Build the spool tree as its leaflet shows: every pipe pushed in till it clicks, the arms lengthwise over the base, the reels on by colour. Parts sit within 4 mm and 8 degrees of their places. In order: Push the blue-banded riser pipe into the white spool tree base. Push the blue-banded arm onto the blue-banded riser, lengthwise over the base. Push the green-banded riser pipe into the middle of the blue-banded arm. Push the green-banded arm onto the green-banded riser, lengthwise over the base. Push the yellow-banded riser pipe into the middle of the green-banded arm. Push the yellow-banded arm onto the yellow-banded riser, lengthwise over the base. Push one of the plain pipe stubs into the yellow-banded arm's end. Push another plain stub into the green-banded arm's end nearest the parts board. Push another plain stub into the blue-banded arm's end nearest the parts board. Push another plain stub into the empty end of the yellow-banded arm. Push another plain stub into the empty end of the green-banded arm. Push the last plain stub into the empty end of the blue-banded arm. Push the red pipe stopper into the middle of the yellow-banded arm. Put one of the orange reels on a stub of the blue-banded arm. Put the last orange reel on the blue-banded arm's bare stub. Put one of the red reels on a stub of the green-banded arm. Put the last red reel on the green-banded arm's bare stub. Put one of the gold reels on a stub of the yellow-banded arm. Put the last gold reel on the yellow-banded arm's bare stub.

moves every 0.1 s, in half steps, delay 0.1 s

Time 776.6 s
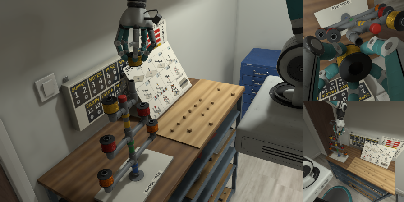C530 R477578455485595474403490523043t500470646i529490646m518524646r484522647l472490646e573487425

R484534468
R489532477
R498526489
R503522497
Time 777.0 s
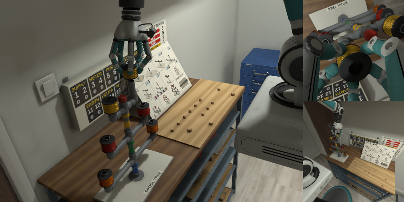C530 R474584450485596475403491523043t500470646i529490646m518524646r484522647l472490646e570488425

R504518502
R504512502
R504506502
hold
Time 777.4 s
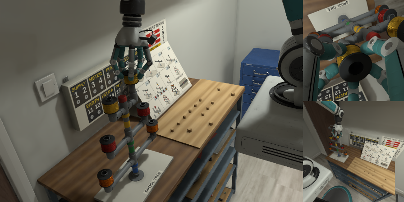C530 R474588451485596475403491523043t500470646i529490646m518524646r484522647l472490646e569488426

hold
hold
R504510502
R504524502
R503532500
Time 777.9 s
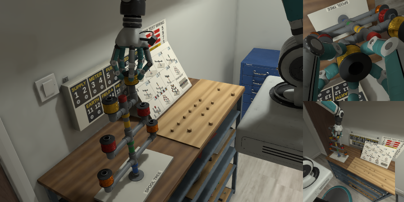C530 R474591451485596475403491523043t500470646i529490646m518524646r484522647l472490646e568488427

R503534500
R506524500
R504512502
R504504502
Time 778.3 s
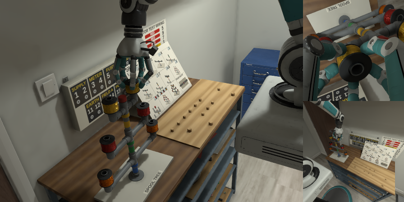C530 R474597451485596475403491523043t500470646i529490646m518524646r484522647l472490646e565489428

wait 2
R503500500t500508497i490505496m495491497r507491495l511503496
Rt500503499i496502499m498497499r502497499l504501499
Rt500499500i501500500m500501500r500501500l499500500
hold
Rt500499500i501500500m501500500r500501500
Rt500499500m501500500r499501500l499499500
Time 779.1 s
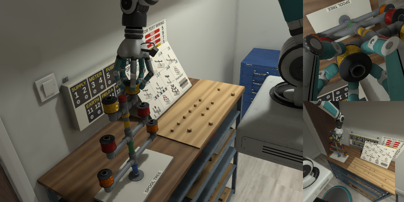C530 R474597451485596475403491523047t500468646i531490646m519526647r483524647l470490646e565489428

Rt500497500i503499500m502502500r498502500l497499500
Rt500496500i504499500m502503500r498502500l496498500
Rt500498500i503499500l497499500
Ri501500500r498503500
hold
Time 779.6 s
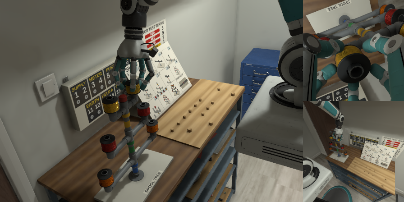C530 R474597451485596475403491523053t500465646i534489646m521528647r480527647l466489646e565489428

Rt500499500
hold
hold
R503486500t500498500i503499500m502502499r498502499l498500500
R504470502t500494500i506498500m504505499r496505499l494499500
